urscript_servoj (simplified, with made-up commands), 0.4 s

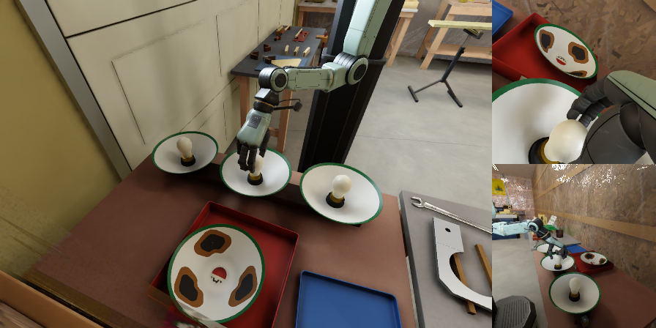R joints 42 -1 102 17 -68 -29, 482 -263 949, 0 0 -100, 97 -25 0, 62, tips 19 15 149, 31 97 150, 8 96 150, -13 48 79. Torso joints 843. Base. Camera 1023 -114 1460, -69 -23 -69, -32 95 -1
servoj([0.7330, -0.0112, 1.7750, 0.3018, -1.1908, -0.5070])
rq_move(118)
set_thumb([0.019, 0.015, 0.149])
set_index([0.031, 0.097, 0.150])
set_middle([0.008, 0.096, 0.150])
set_ring([-0.013, 0.048, 0.079])
set_torso([0.843])
set_base([0.000, 0.000, 0.0000])

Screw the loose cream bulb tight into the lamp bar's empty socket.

servoj([0.8283, 0.1317, 1.6070, 0.5759, -1.4562, -1.1159])
rq_move(117)
set_thumb([0.020, 0.016, 0.149])
